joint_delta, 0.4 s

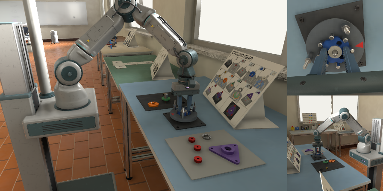R joints -9 43 -43 101 37 51 45, 541 -196 55, 0 0 -100, -99 11 0, 30. Torso joints 487. Base. Camera 150 -957 441, 24 90 -36, 96 -26 -1

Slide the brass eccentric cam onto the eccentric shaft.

R500498499499498503501501 B500500500
